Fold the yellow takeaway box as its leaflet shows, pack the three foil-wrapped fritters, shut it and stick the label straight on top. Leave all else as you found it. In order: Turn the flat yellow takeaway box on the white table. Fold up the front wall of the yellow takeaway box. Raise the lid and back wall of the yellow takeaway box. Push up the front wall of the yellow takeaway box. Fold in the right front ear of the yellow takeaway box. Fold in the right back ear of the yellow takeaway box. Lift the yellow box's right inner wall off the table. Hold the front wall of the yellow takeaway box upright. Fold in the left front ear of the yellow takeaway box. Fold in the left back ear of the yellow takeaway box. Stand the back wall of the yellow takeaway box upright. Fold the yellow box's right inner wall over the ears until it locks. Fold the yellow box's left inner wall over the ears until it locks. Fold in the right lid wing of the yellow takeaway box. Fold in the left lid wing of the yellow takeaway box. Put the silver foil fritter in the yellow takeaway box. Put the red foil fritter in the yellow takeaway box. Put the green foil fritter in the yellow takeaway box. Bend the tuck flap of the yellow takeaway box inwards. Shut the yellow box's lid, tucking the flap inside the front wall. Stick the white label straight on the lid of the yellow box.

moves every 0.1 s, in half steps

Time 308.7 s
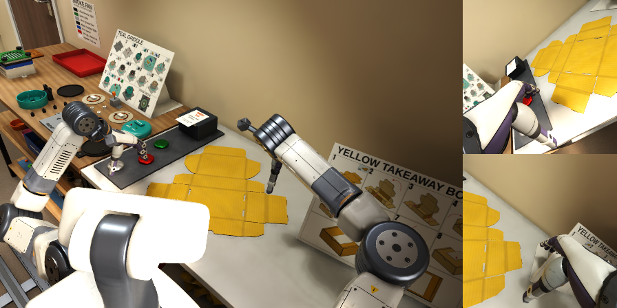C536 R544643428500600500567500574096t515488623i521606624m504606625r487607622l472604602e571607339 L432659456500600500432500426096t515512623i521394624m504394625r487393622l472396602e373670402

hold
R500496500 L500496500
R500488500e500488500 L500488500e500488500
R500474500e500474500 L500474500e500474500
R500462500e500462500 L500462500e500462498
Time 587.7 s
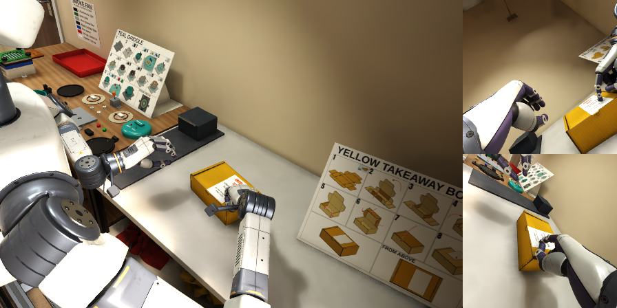C536 R512676428496597524484475596000t533578594i527611621m505540564r490538559l478538555e510646313 L464651456572553545452585476014t515468624i521438625m504439625r487438622l472436610e365639493

R446504466i502498500
R449500469
R467476481i501498501
R491452492i501498501
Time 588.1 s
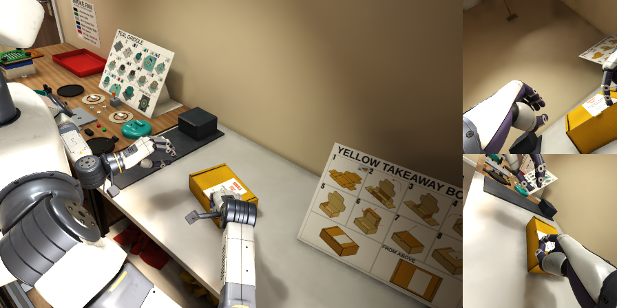C536 R502675422496597524484475596000t533578594i529609621m505540564r490538559l478538555e507646306 L464651456572553545452585477014t515468624i521438625m504439625r487438622l472436610e365639493

R526444475504500501500
R548458445508500502500i500501500
R563468421512500502500i499501500
R567472414512500502500
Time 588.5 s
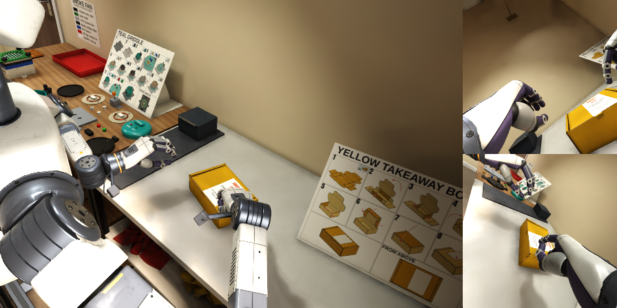C536 R510666412495596529484471594000t533578594i529610622m505540564r490538559l478538555e508638296 L464651456572553545452585476014t515468624i521438625m504439625r487438622l472436610e365639493

R569474414512500502500
R569474414512500502500
R569476414512500502500
R564478419512500502500
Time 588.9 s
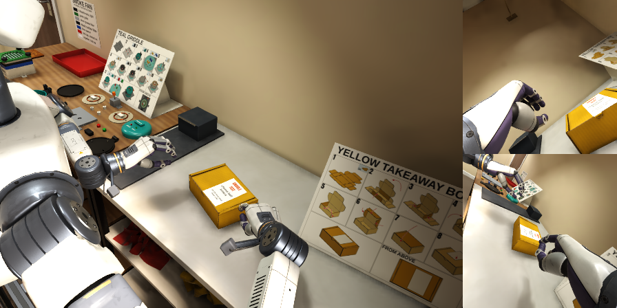C536 R524660395494593537485463592000t533578594i529610622m505540564r490538559l478538555e504627280 L464651456572553545452585476014t515468624i521438625m504439625r487438622l472436610e365639493

R542486447508500502500
R517494479
hold
hold
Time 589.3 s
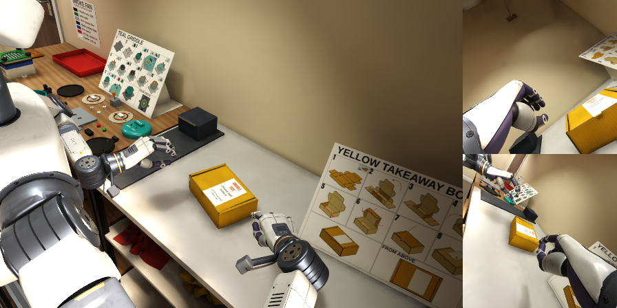C536 R529658388494591540485459590000t533578594i529610622m505540564r490538559l478538555e502624275 L464651456572553545452585476014t515468624i521438625m504439625r487438622l472436610e365639493

hold
R500500500
L498500498
hold
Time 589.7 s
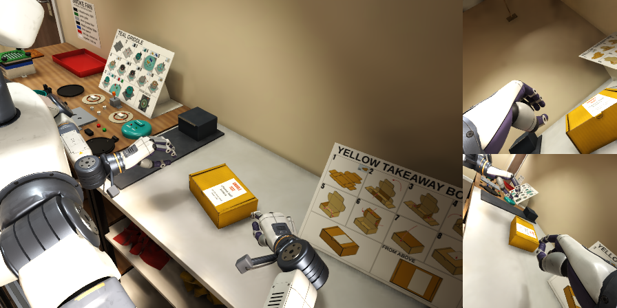C536 R529658388494591540485459590000t533578594i529610622m505540564r490538559l478538555e502624275 L464651456572553545452585477014t515468624i521438625m504439625r487438622l472436610e365639493

hold
hold
R498510538496498499500
R498518579490498498500
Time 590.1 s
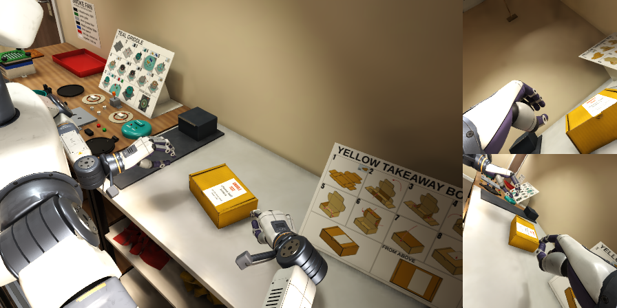C536 R529660393493592538484461591000t533578594i529610622m505540564r490538559l478538555e503626278 L463651455572553545452585477014t515468624i521438625m504439625r487438622l472436610e365639493

R499522604488498498500e546548595
R501522604488500498500 L502500502
R498520600488500498500
R496520599488500498500
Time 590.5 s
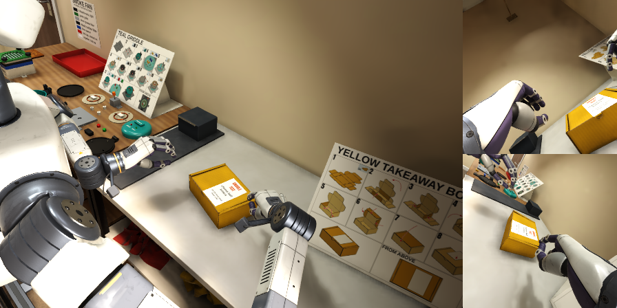C536 R529664414494595530483469594000t533578594i529610622m505540564r490538559l478538555e512635298 L464651455572553545452585476014t515468624i521438625m504439625r487438622l472436610e365640493

R498520600488498498500
R496524597488498498500
R490528580
R480534555
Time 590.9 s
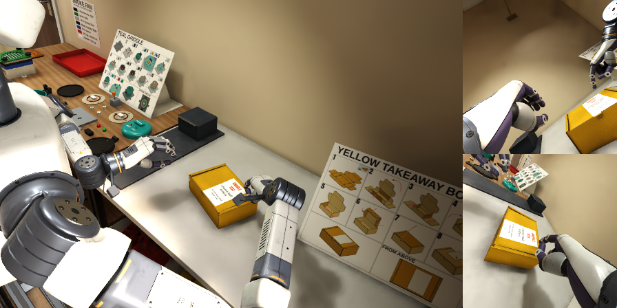C536 R528670431495597523482476595000t533578594i529610622m505540564r490538559l478538555e516639318 L464651456572553545452585476014t515468624i521438625m504439625r487438622l472436610e365640493

R482532529
R489530514
R497526504
R500524500
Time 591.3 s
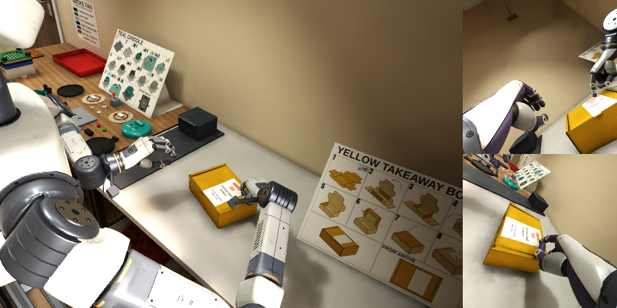C536 R526675434495597524482475595000t533578594i529610621m505540564r490538559l478538555e514642322 L464651455572553545452585476014t515468624i521438625m504439625r487438622l472436610e365640493

R500516500
R500508500i500499500
R500490500
R497474505
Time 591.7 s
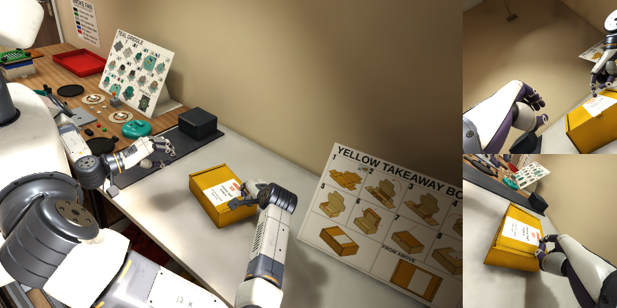C536 R526675434495597524482475595000t533578594i529610621m505540564r490538559l478538555e514643322 L464651455572553545452585477014t515468624i521438625m504439625r487438622l472436610e365640493

R484474525
R468488546
R465504550
R473512541
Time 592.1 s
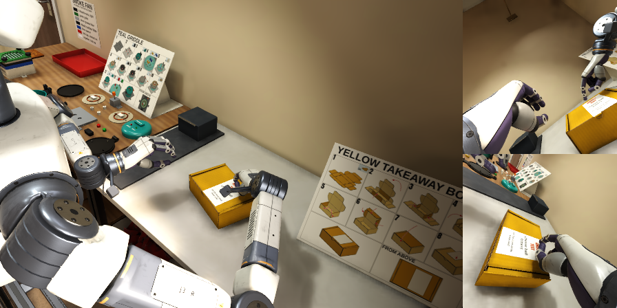C536 R520673443495597524482476595000t533578594i529610621m505540564r490538559l478538555e514643328 L464651456572553545452585476014t515468624i521438625m504439625r487438622l472436610e365640493

R487520522
R494524507
R500518500
R500506500
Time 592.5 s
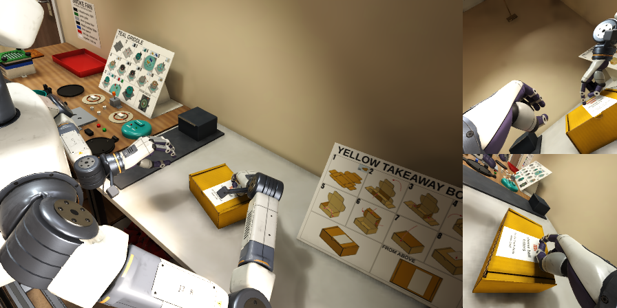C536 R519676444495597525482475595000t533578594i529611621m505540564r490538559l478538555e513644331 L464651455572553545452585477014t515468624i521438625m504439625r487438622l472436610e365640493

R500490500
R500476500i500498501
R500464500
R504460493
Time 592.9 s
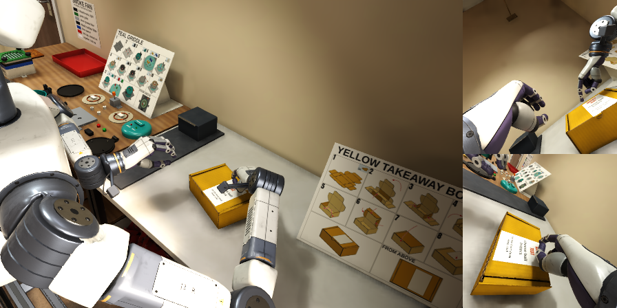C536 R519671444495597524482475595000t533578594i529610621m505540564r490538559l478538555e514643331 L464651456572553545452585476014t515468624i521438625m504439625r487438622l472436610e365640493

R520464461504500501500e512480460
R540470425508500502500
R551476402512500502500
R554474397514500503500
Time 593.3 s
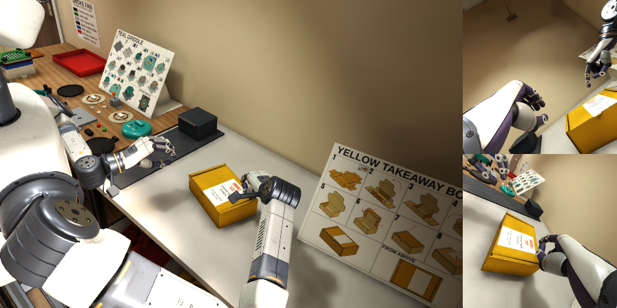C536 R527665430494595530482469594000t533578594i529609621m505540564r490538559l478538555e515640318 L464651455572553545452585477014t515468624i521438625m504439625r487438622l472436610e365640493

R554476399512500502500
R551476402512500502500
R551476402512500502500
R548476408512500502500
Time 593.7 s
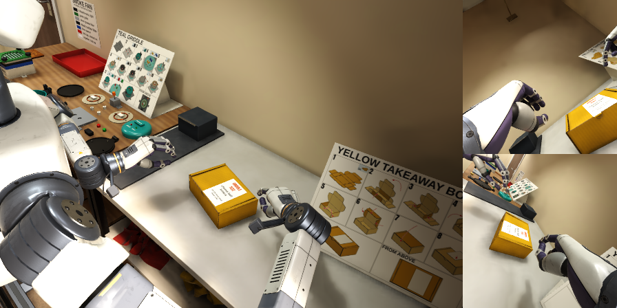C536 R537659410493592538483461591000t533578594i529609621m505540564r490538559l478538555e512636300 L464651456572553545452585476014t515468624i521438625m504439625r487438622l472436610e365640493

R533486439
R513496478
hold
hold
